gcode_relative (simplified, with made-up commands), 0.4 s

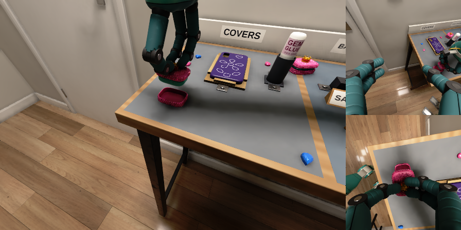R 429 -33 68, 0 1 -100, 81 -59 0, 6, tips 0 -13 130, 12 10 131, -12 11 131. L 518 195 249, 52 -56 -64, -73 -68 1, 75, tips 0 46 146, 12 -45 147, -12 -45 147. Base. Head -6 45. Camera 189 -8 193, 71 -7 -70, -10 -99 0

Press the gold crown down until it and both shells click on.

T1 G91 G1 X-1.0 Y0.9 Z-7.3 A0.0 B0.0 C0.0 S0.0
T2 G91 G1 X0.0 Y0.0 Z0.0 A0.0 B0.0 C0.0 S75.1
